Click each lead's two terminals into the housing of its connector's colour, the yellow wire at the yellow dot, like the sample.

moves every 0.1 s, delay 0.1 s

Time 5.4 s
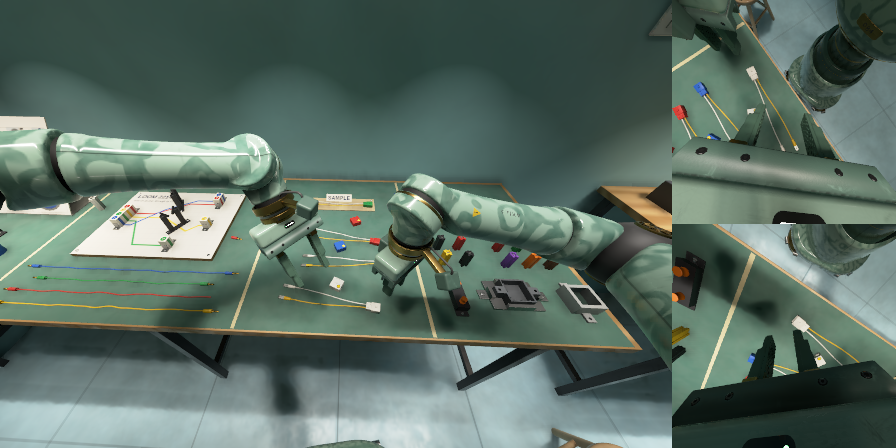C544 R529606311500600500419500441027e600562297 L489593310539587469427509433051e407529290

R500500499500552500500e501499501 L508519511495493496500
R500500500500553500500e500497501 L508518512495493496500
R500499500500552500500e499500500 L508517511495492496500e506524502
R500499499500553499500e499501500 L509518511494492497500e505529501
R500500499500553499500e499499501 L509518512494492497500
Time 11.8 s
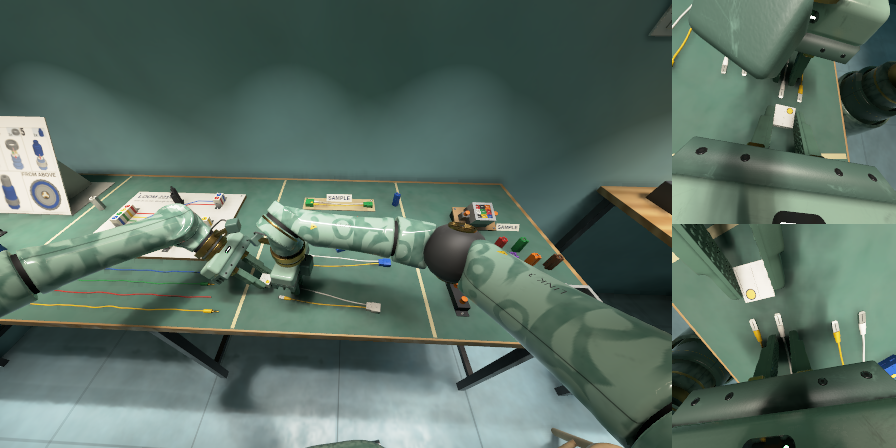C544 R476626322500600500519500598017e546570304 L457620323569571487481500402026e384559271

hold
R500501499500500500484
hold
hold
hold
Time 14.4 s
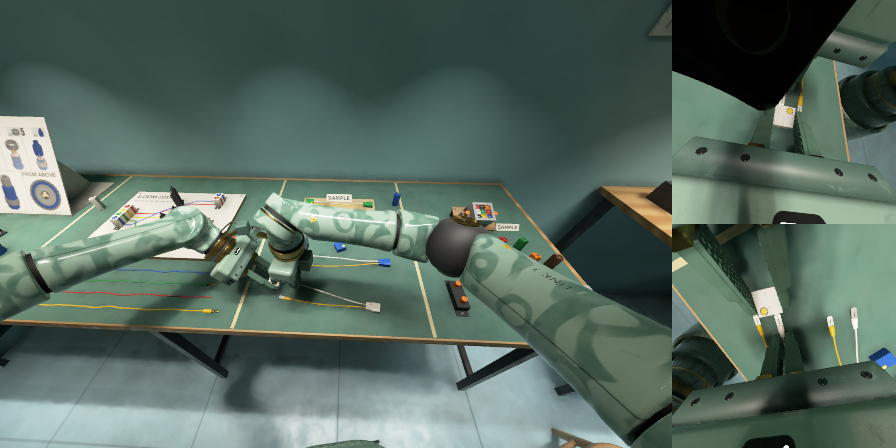C544 R476621322499600500519500598005e547567305 L462620323570571487481500402026e386560273

L511499498
L512499497
L513499497
L514498496
hold
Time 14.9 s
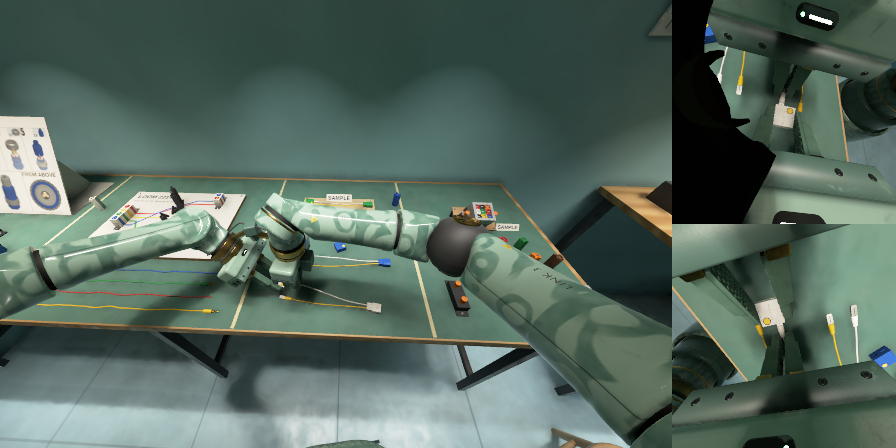C544 R477621322501600500520500598005e547567305 L466621322569572487482500402026e387559274

hold
L508498498
hold
L507498498
L503499498
L498499499
L496499500
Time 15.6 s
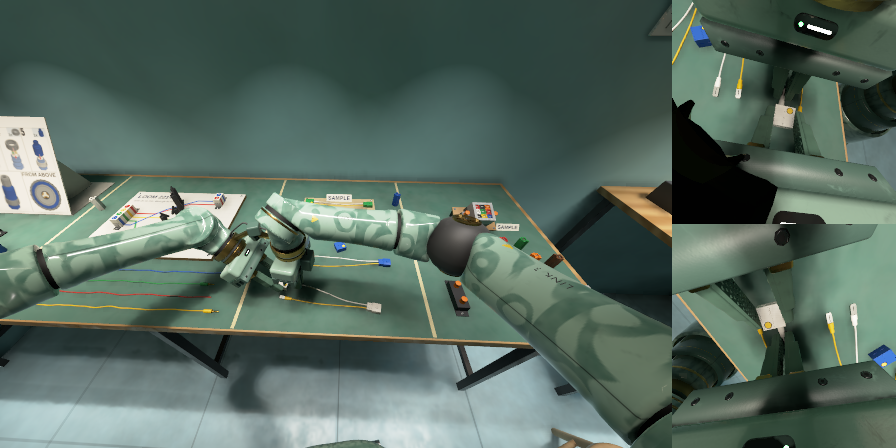C544 R477621322501600500519500598005e547567305 L467621322569572487482500402026e387559274

L497499500
L502499500
L505499499
L504499499
R498499499500500501510 L501499499
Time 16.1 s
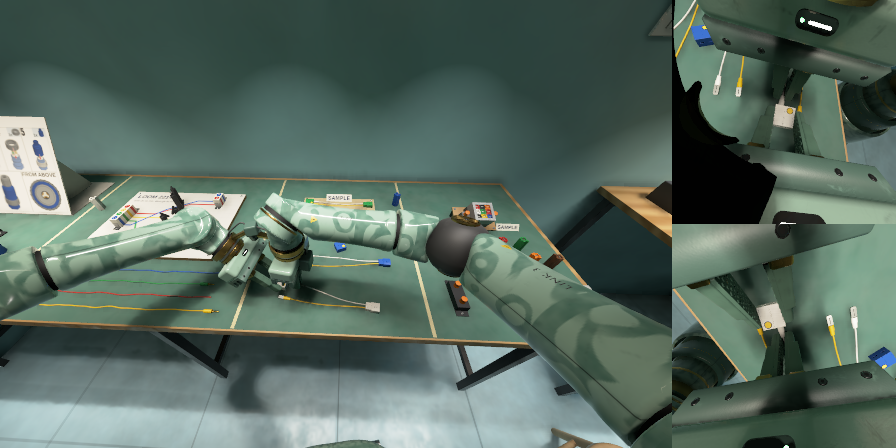C544 R476621322500600500519500598005e547567305 L466621322569571487481500402026e387560274

R498499500500500501509 L500499499
R500499499 L499500500
R501494496
R500489491500500500510
R500488485
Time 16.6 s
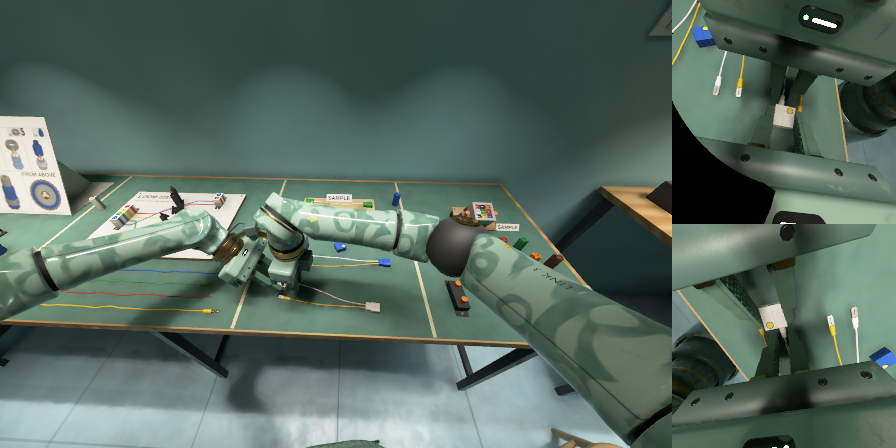C544 R476620321499600500519500598014e547567305 L466621322570570487481500402026e387560274

R500492481500500499518
R500498483
R500503487
R500503493
hold
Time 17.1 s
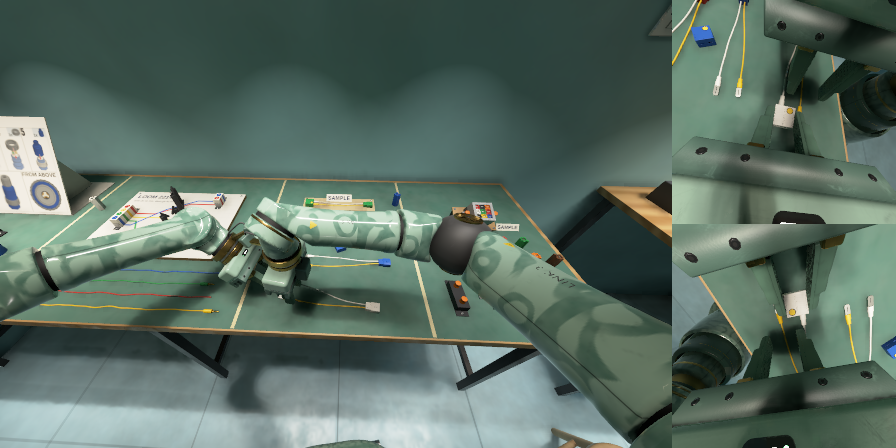C544 R476618314500600500519500598034e548566306 L466621322570570487481500402026e387560274

R500500499
hold
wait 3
R500506501500499500479
R500513502
R500516501
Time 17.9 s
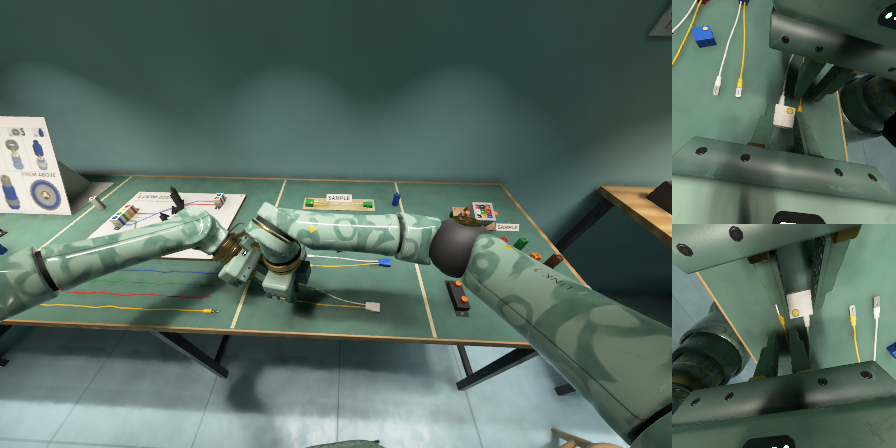C544 R475620314500600500519500598013e547567305 L466621322570570487481500402026e387560274

R500515500
R500511500
R500507500500501501500
R500503500
hold
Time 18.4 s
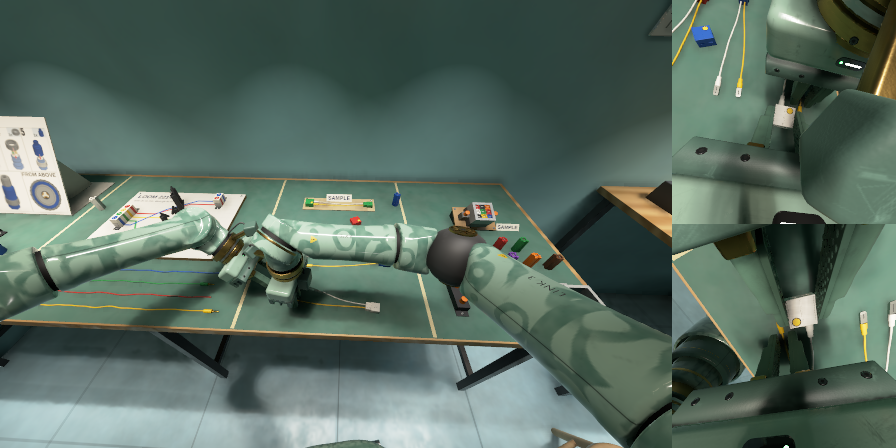C544 R475626314499600500519500598013e547571304 L466621322570570487481500402026e387560274

hold
R500501500500500500487
hold
R500501499
hold
R501500498
